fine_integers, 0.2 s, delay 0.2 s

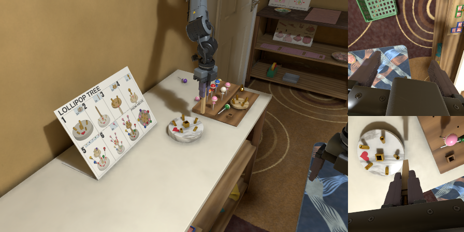R 280 -344 186, 0 0 -100, -100 5 0, 13. L 535 285 309, 0 0 -100, 0 -100 0, 94. Base. Camera 1113 354 814, -56 -60 -57, -73 68 1
27973,-34362,18600,21611,-22761,44,1314,53471,28485,30874,-31407,-2,-13,9400,0,0,0

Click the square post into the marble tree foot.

35345,-36566,17655,19770,-24374,75,5,53449,28472,30850,-31415,-1,-3,9400,2,2,1
